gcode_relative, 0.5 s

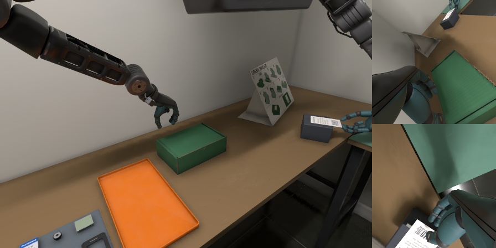R -124 -518 80, 82 48 -31, -26 -17 -95, 17, tips 15 31 124, 24 64 125, 6 63 125, -10 40 65. L 195 170 158, 20 1 -98, -12 99 -1, 40, tips 15 -19 125, 24 -74 125, 6 -74 125, -10 -41 66. Base. Camera -447 462 513, 76 -45 -46, -53 -85 -4

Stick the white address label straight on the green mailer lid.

T1 G91 G1 X9.1 Y6.3 Z-0.1 A0.0 B0.0 C0.0 S6.1
T1 M100 (thumb) 0.1 4.0 0.0
T1 M100 (index) -1.0 -2.6 0.2
T1 M100 (middle) 0.0 -3.3 -0.6
T1 M100 (ring) -0.5 0.0 -2.1
T2 G91 G1 X0.0 Y0.0 Z0.0 A0.0 B0.0 C0.0 S39.7
